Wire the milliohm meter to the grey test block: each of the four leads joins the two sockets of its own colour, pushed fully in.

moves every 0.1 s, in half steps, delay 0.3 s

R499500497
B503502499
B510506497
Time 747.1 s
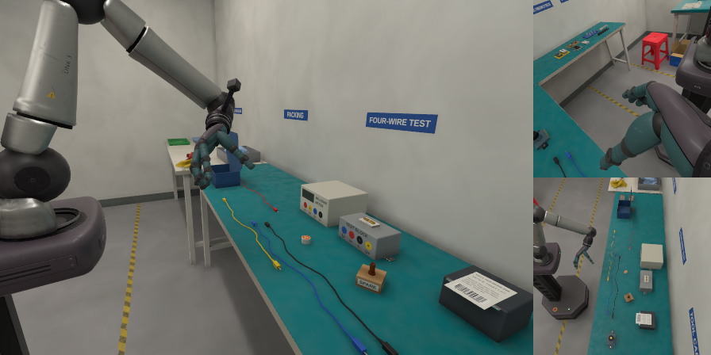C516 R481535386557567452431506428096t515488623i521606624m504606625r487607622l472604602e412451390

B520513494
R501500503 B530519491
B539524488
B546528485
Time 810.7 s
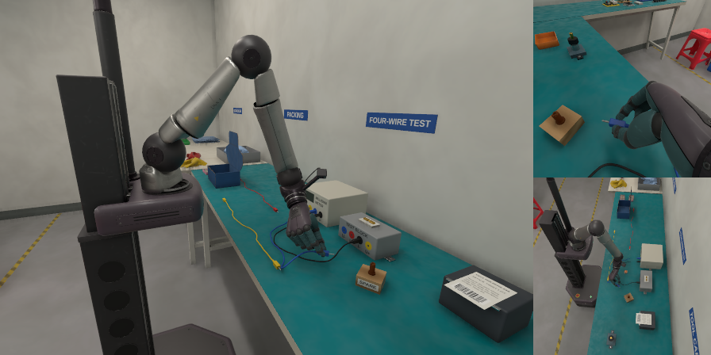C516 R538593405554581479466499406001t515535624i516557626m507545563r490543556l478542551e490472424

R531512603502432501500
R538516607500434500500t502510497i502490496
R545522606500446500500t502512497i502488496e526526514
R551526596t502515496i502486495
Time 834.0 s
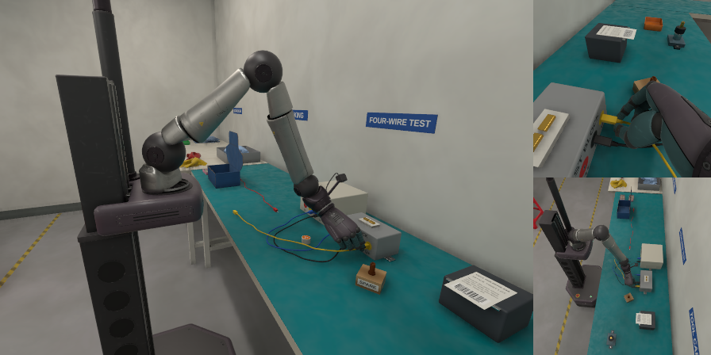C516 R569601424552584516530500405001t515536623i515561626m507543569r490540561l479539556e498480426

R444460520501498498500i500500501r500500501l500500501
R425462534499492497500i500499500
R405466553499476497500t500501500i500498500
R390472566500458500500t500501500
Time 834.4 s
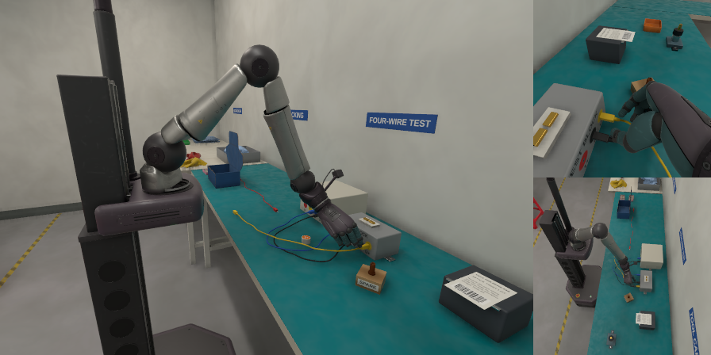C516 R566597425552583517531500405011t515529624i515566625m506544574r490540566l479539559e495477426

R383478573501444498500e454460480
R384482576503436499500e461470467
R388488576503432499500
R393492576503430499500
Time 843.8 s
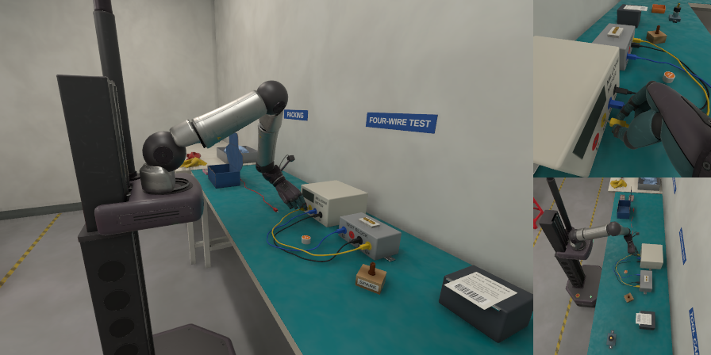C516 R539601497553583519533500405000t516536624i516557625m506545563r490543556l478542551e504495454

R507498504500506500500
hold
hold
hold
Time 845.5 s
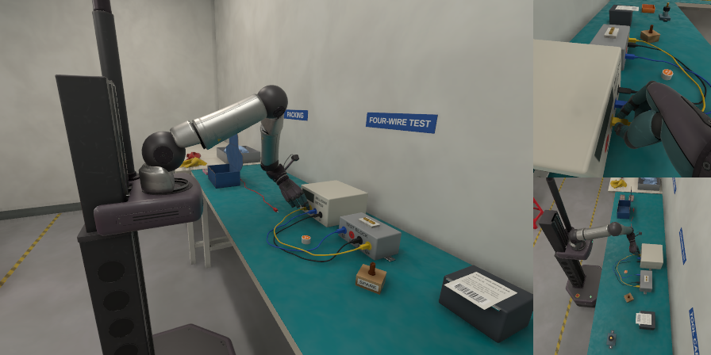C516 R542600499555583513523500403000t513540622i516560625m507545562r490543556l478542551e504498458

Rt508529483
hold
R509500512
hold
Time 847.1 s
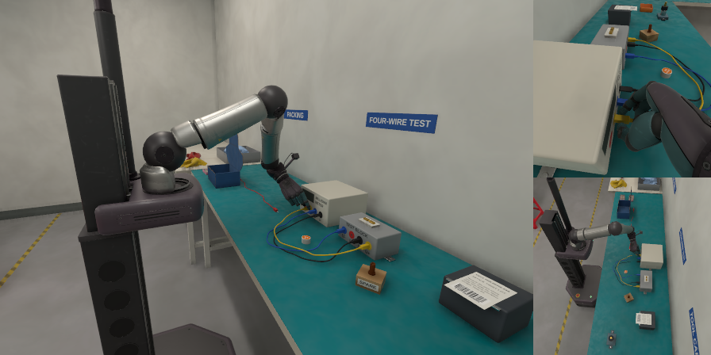C516 R541599502555583512522500402002t510541620i514571626m507545562r490543556l478542551e504498459

R443460526500558500500t504491504m500499508r500498506l501497504
R440468531499566502500t504493503i500497500m500499508r500499504l501498505
R440476536499568502500t503496502l501500503e475520571
R442484537499570502500t501498501r500500502l500500503e464512580
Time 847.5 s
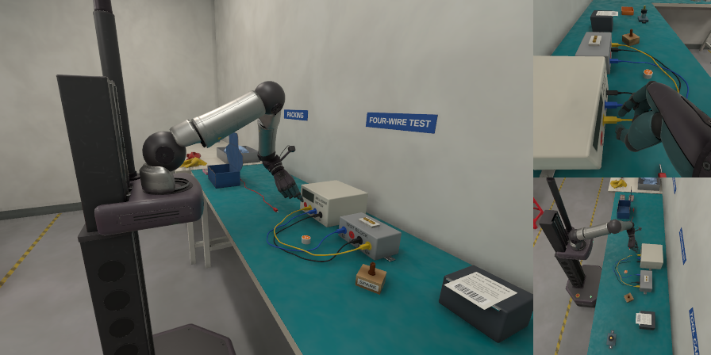C516 R534591503556583503505500400005t511536622i515567626m507544566r490542558l478541553e502495460

R444490540500570500500t501499500i500499499m500500502r500500502l500500503e458512582
R445494543502572501500r500500502l500500502e465522574
R447502544502570501500r500500502l501500502
R448510542502570501500t500499500r500500502
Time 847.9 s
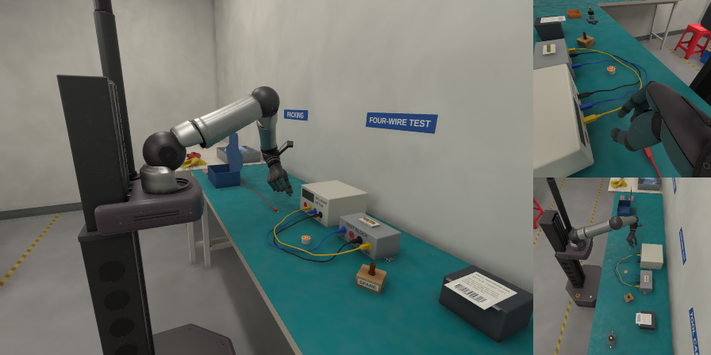C516 R524587508552583480465500406009t514530625i515565626m507543572r490541562l478539557e498498471

R450518541502568501500
R455526537502564501500
R461534531502558501500r500499501
R471540521502548501500
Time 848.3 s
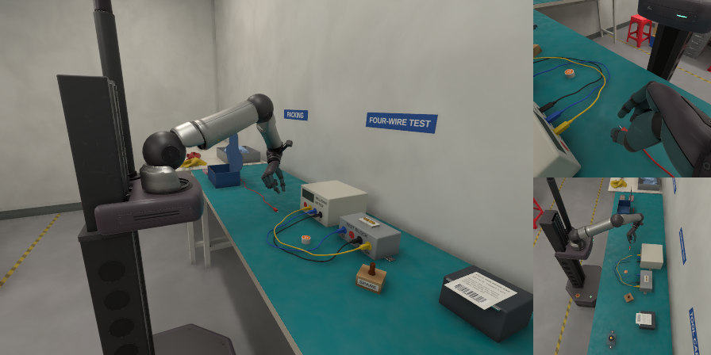C516 R514588515540583461430500429009t515530624i515564625m507543574r490541565l479539560e494503482

R482544508500534500500e512554502
R490536501500522500500
R495522497
hold
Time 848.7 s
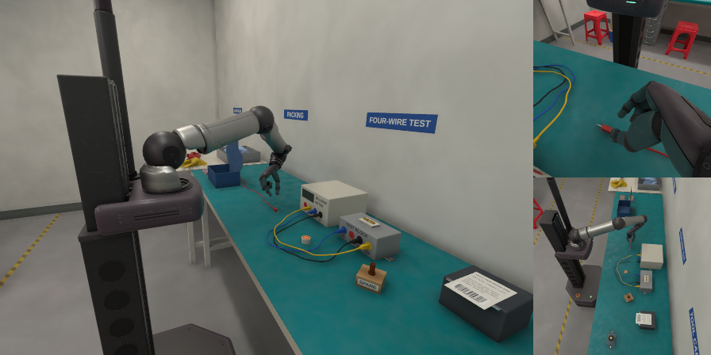C516 R508594520525584451411500455009t515529624i515564625m507543574r490540566l479539560e494513485

hold
hold
hold
hold
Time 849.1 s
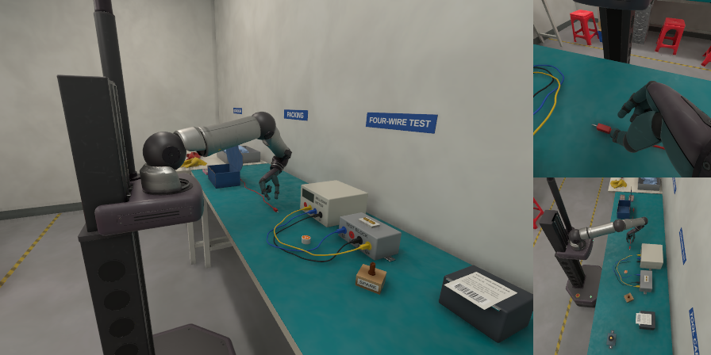C516 R507598520522583449408500461009t515529624i515564625m507543574r490540566l479539560e496518485

hold
R500498496
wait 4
R505508487
R508516477502502501500
R513526468502504501500
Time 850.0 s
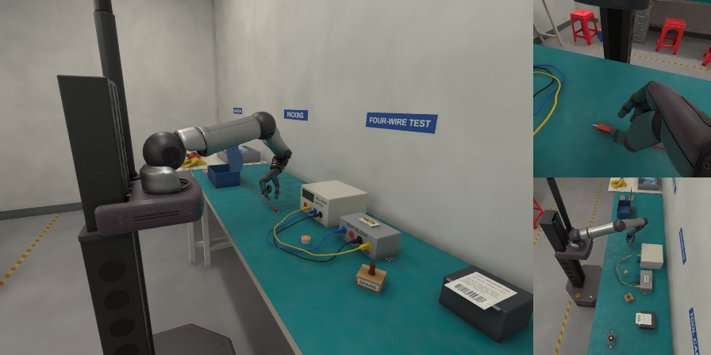C516 R507598520522583449408500461009t515529624i515564625m507543574r490540566l479539560e496518485

R512532470
R509534475
R505534482
R502528488
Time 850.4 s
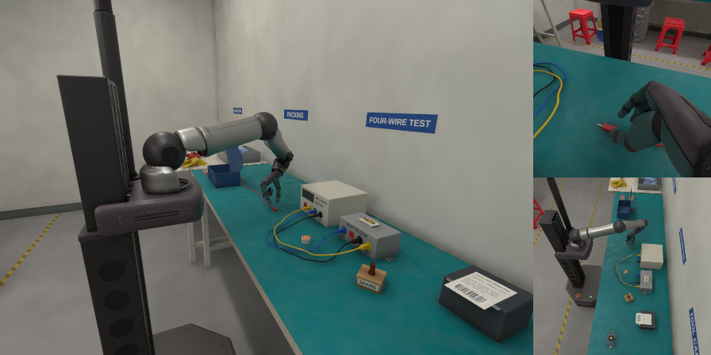C516 R509601517521584450407500462009t515529624i515564625m507543574r490540566l479539560e497518483

R500522491
hold
hold
hold
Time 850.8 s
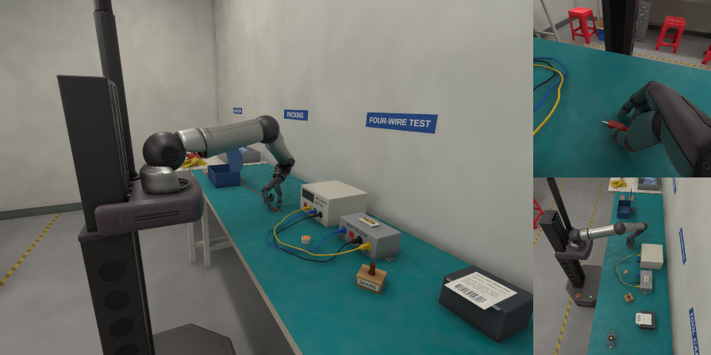C516 R510607514520584449407500463009t515529624i515564625m507543574r490540566l479539560e499521482

Rt500505500i500496500
hold
hold
Rt500504500i500496500
Rt500504500i500496500
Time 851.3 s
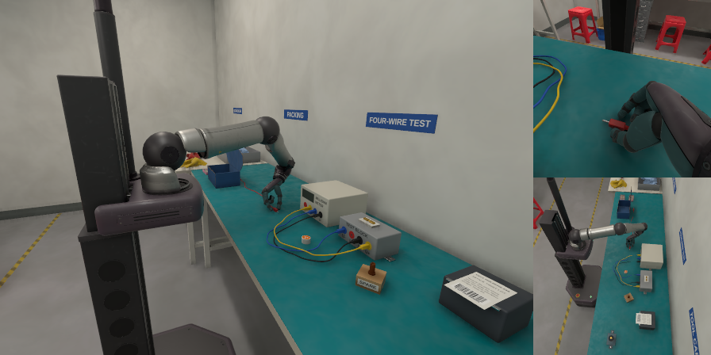C516 R510608514520584449407500463009t515530624i515564625m507543574r490540566l479539560e499522482

Rt500504500
Rt500504499
R499500497t501511496i502490496m500501498r500501498l500500498
Rt502518493i503483493m500500497r500500497
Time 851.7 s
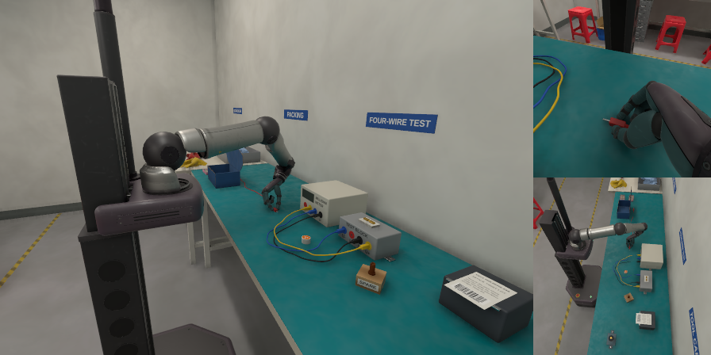C516 R510608514520584449407500463002t515534625i516559626m507543574r490540566l479539560e499522482

Rt502519492i503481492m500500497l501500497
Rt502519493m500500497r500500497
R499492497m500500497r500500497l501501497
R499488497m500500497
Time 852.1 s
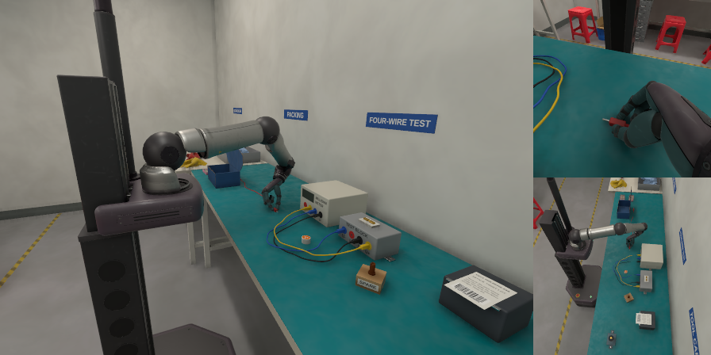C516 R510608514520584449407500463000t515536624i516558625m507544572r490540564l479539558e499522482

R499488497m500500497r500500497l500500498
Rm500500497l500500498
R498496499
Rm500500497r500501497l500501498
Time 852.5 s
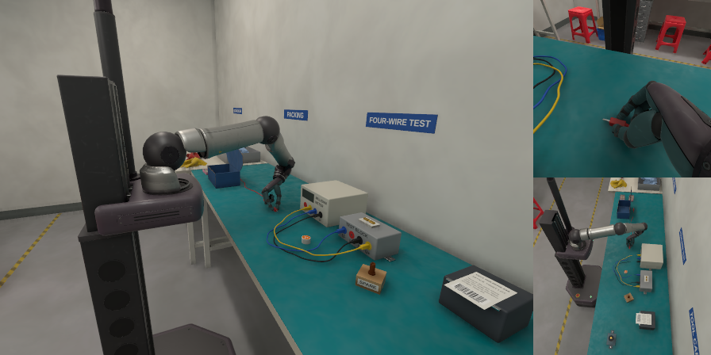C516 R510607514520584449407500463000t515537624i516558625m507544569r490540561l479540555e499521481

hold
hold
R502482492m500501498r500501499l500501499
R508464486
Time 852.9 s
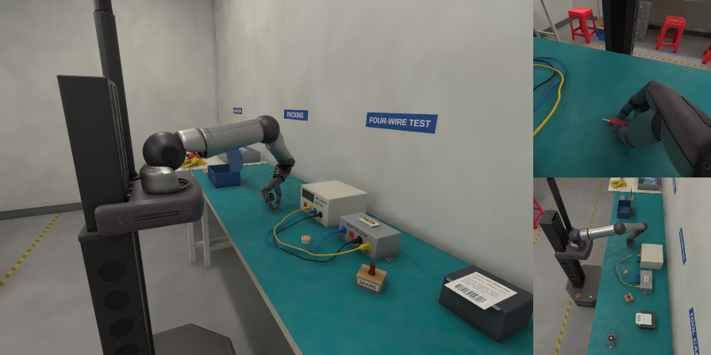C516 R510607514520584450407500463000t515537624i516558625m507544566r490540559l479540553e499521481

R519446465
R533440443500498500500r499501499l500501499
R548444415499486502500
R560452394499470502500
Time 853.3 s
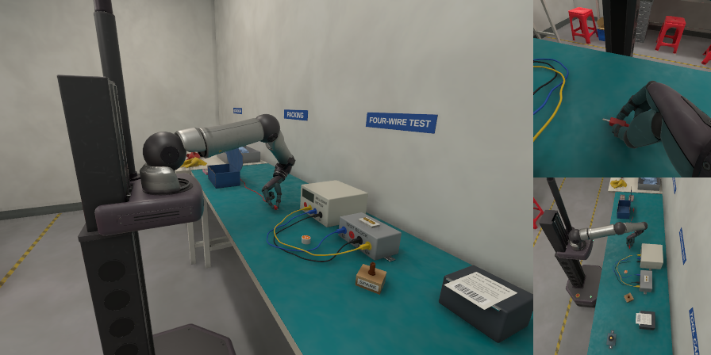C516 R510604513520584450407500463000t515537624i516558625m507545563r490541557l478541552e500519480

R563464384500450500500
R560472385500438500500
R556480392498430499500
R553486397498428499500
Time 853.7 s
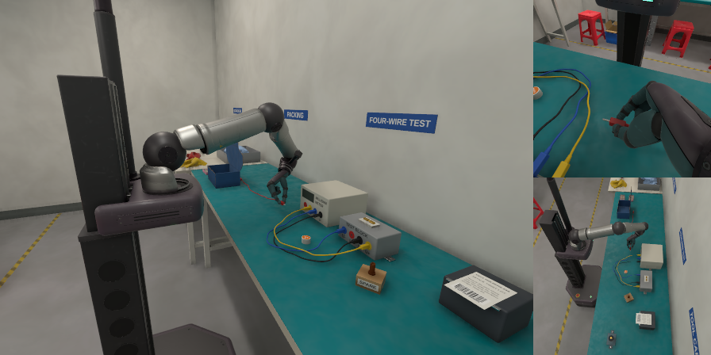C516 R518595501524584451410500456000t515537624i516558625m507545563r490542556l478542551e503509471

R551492400500426500500
R551494400500426500500
R550496402500426500500
R552498403500426500500
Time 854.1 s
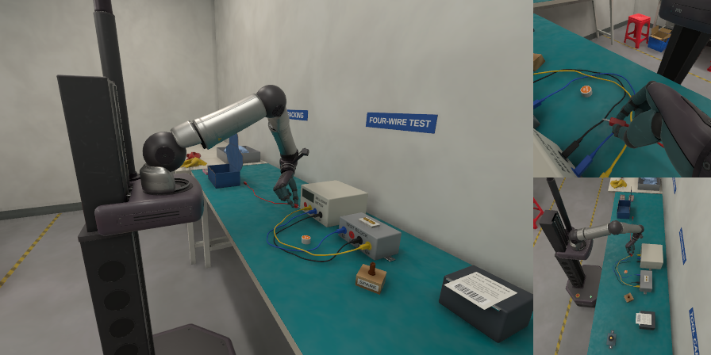C516 R528592483541584464433500426000t515537624i516558625m507545563r490542556l478542551e503496459

R553500401500426500500
R555504398500428500500
R559508395500428500500
R561514394500430500500
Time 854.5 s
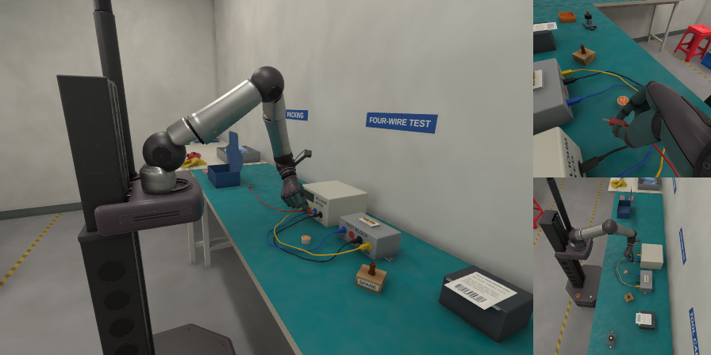C516 R538591467552584485471500404000t515537624i516558625m507545563r490542556l478542551e500485446

R563524400500440500500
R559532411500454500500
R552540437501472498500
R541540461
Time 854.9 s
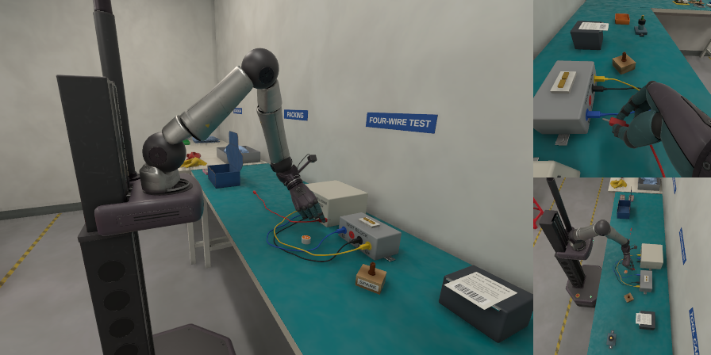C516 R549593450554584508514500401000t515537624i516558625m507545563r490542556l478542551e495477432

R526530482
hold
hold
hold
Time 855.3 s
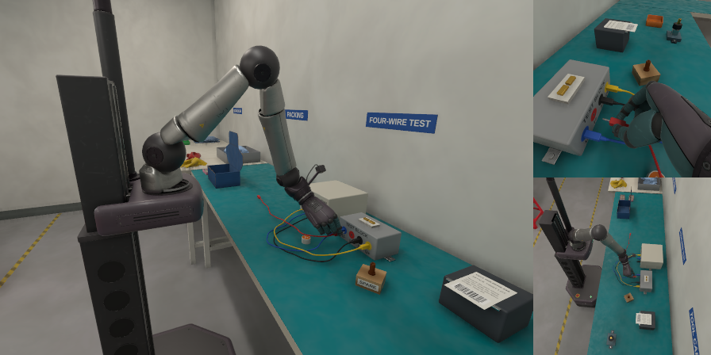C516 R558599439551584519534500406000t515537624i516558625m507545563r490542556l478542551e496479423

hold
hold
hold
R499498502
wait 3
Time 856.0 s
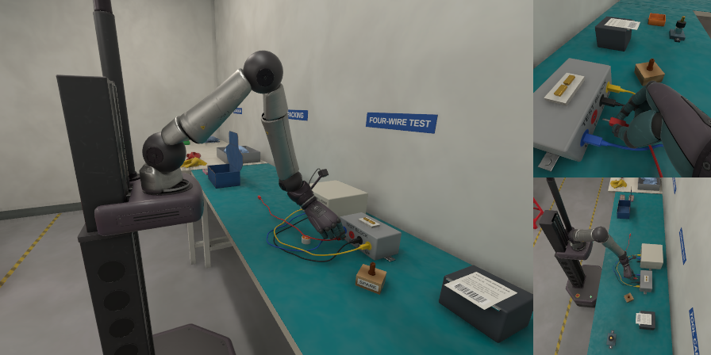C516 R559601438551584519534500406000t515537624i516558625m507545563r490542556l478542551e497481422

R504496500499496502500
R511496501499494502500e500500491
R516496504499494502500
R515498506
R513498505
